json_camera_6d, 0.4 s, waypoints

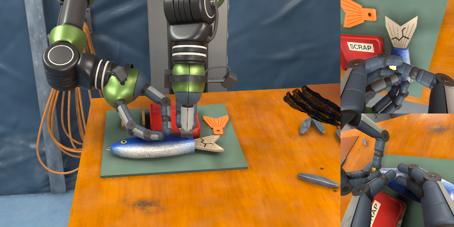R -18 33 940, 62 74 -26, -78 57 -23, 0, tips 0 -11 145, 12 9 147, -12 4 143. L 29 31 944, -2 78 63, -2 63 -78, 0, tips 0 7 126, 12 0 126, -12 -10 131. Camera 516, -3 -89 -46
{"right": {"position": [-0.018, 0.033, 0.940], "rotation": [0.028, -0.346, -0.938, -0.785, 0.574, -0.235], "gripper": 0.000, "thumb": [0.000, -0.011, 0.145], "index": [0.012, 0.009, 0.147], "middle": [-0.012, 0.004, 0.143]}, "left": {"position": [0.029, 0.031, 0.944], "rotation": [1.000, 0.029, -0.005, -0.022, 0.629, -0.777], "gripper": 0.000, "thumb": [0.000, 0.007, 0.126], "index": [0.012, 0.000, 0.126], "middle": [-0.012, -0.010, 0.131]}}

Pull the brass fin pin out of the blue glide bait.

{"right": {"position": [-0.016, 0.046, 0.952], "rotation": [0.028, -0.328, -0.944, -0.786, 0.577, -0.224], "gripper": 0.025, "thumb": [0.000, -0.010, 0.145], "index": [0.012, 0.009, 0.147], "middle": [-0.012, 0.053, 0.151]}, "left": {"position": [0.030, 0.034, 0.940], "rotation": [0.993, 0.109, 0.034, -0.039, 0.607, -0.794], "gripper": 0.000, "thumb": [0.000, -0.001, 0.121], "index": [0.012, 0.003, 0.125], "middle": [-0.012, 0.003, 0.124]}}
